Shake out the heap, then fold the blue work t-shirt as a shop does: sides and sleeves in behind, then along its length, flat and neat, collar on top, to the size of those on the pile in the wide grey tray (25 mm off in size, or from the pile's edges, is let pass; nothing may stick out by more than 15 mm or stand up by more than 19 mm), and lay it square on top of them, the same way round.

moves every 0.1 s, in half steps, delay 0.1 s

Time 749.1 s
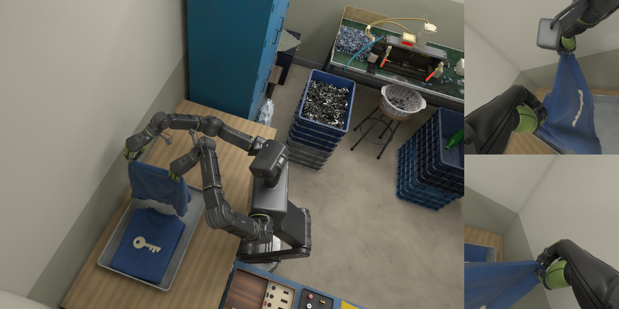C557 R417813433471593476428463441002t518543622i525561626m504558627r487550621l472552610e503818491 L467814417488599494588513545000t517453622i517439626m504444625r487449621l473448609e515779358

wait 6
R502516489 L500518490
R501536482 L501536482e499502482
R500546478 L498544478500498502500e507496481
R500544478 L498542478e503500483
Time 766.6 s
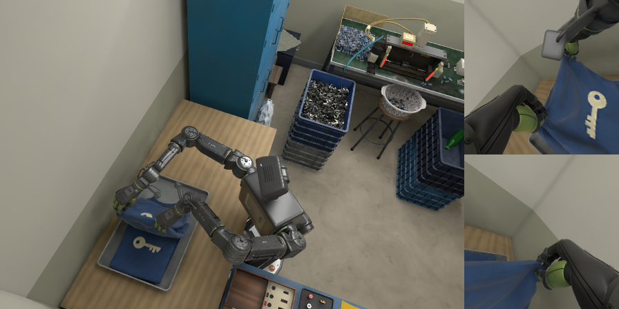C557 R404858390467590472430457443002t518543622i525561626m504558627r487550621l472552610e476833484 L453859375483598491586519547000t517453622i517440626m504444625r487449621l473448609e534803333

R501496530500504500500 L498498523 B500501512
R501496528500504500500 L497496519500504502500 B500501511
R500496524500504502500 L499498518 B500501509
R502498520500504502500 L499498514500504500500 B500501508
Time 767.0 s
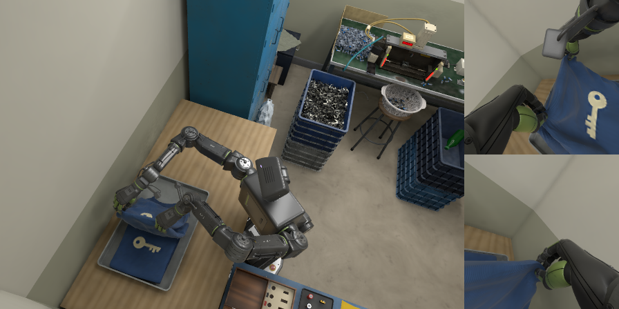C557 R404858390466590472431456443002t518543622i525561626m504558627r487550621l472552610e475834484 L453859375483598491586519547000t517453622i517440626m504444625r487449621l473448609e536803335

R503498516 L500496510 B500501507
R502496512500502500500 L502496510500502500500 B500501506
R502496510 L501498508 B500501504
R501496508 L503498506 B500500503
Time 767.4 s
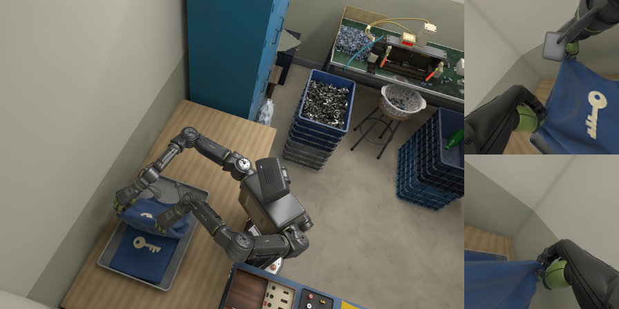C557 R404858390466590472431456443002t518543622i525561626m504558627r487550621l472552610e475835483 L453859374483598491586519548000t517453622i517440626m504444625r487449621l473448609e537803335

L503498504
hold
hold
hold
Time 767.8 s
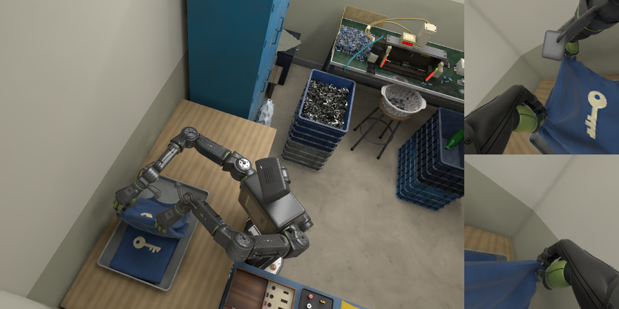C557 R404858390466590472431456443002t518543622i525561626m504558627r487550621l472552610e475835484 L453859374483598491586519548000t517453622i517440626m504444625r487449621l473448609e537804336

hold
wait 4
R500508488 L500508488e492518489
R495518474502500498500 L495520474e488534476
R492524467504500497500 L494526467e488542470
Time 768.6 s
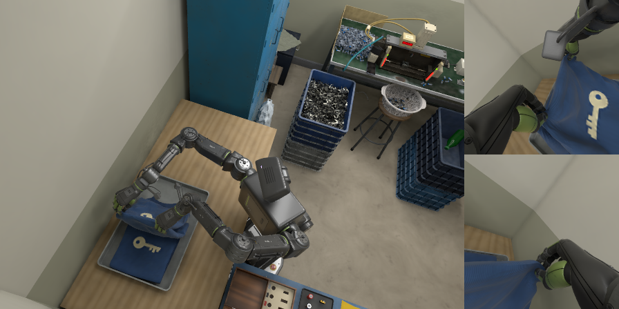C557 R403860388467590472430457443002t518543622i525561626m504558627r487550621l472552610e474835481 L452861372483598491586519548000t517453622i517440626m504444625r487449621l473448609e536807333

R492526467504500497500 L494524467e490544469
R495524470504500497500 L495522470500502500500e491544471
R495520472502500498500 L495522470e491544473
R495522472502500498500 L495524470e493544475
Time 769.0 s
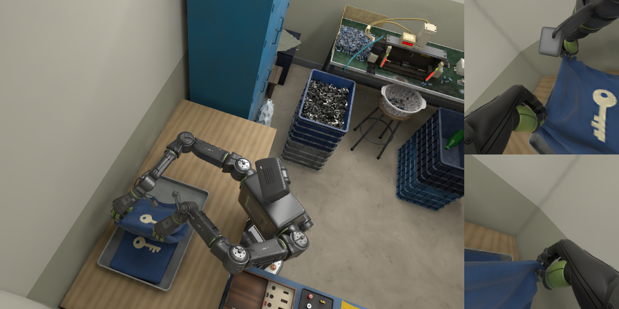C557 R401866381469592475430460441002t518543622i525561626m504558627r487550621l472552610e471836475 L450867365484598492586519547000t517453622i517440626m504444625r487449621l473448609e534816325

R495524470502500498500 L494524469500500500500e494546477
R494522469502498498500 L494524469e494548479
R492522469504498497500 L494524469e496546480
R493524471504500497500 L494524469e499542482
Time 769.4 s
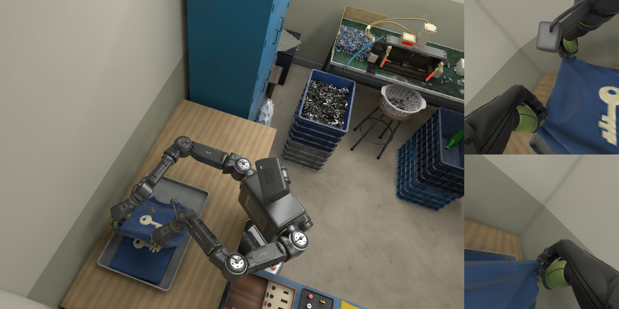C557 R399872374471593476429463440002t518543622i525561626m504558627r487550621l472552610e468837468 L448873359484598492586518547000t517453622i517440626m504444625r487449621l473448609e534826320

R495524470 L494524469500500498500e499544484
R495522470502500498500 L494522469
R495522470 L495524470
R495522470502500498500 L495524470
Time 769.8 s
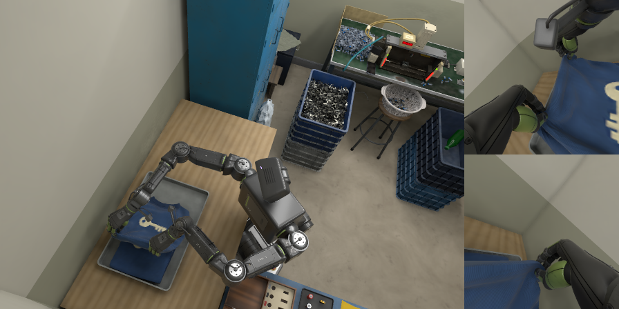C557 R397878368473594478428465439002t518543622i525561626m504558627r487550621l472552610e466838461 L447878352485598491587517547000t517453622i517440626m504444625r487449621l473448609e534833316

R495522472 L495524472
R495524472 L495524474502500500500
R495524472502500500500 L495526474
R495524472 L495524472
